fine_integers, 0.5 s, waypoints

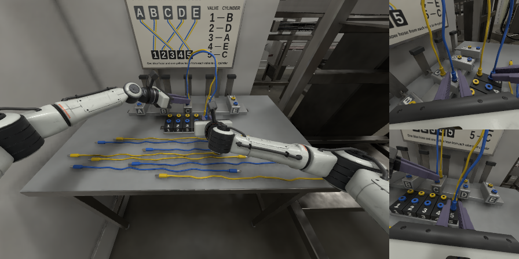R 624 -54 74, 91 6 -42, 7 -100 0, 21. L 730 44 107, 55 -72 -43, -79 -61 1, 21. Base. Head 0 43. Camera 153 0 442, 73 0 -68, 0 -100 0
62405,-5416,7358,-26128,-887,-16707,2122,72993,4392,10701,20778,-10190,13117,2149,0,0,0,-2,7493

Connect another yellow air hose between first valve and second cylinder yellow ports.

54028,-7377,9535,-26958,-6359,-11491,2122,63050,14786,12707,22257,-13414,9342,2149,8,1,0,-6,7494
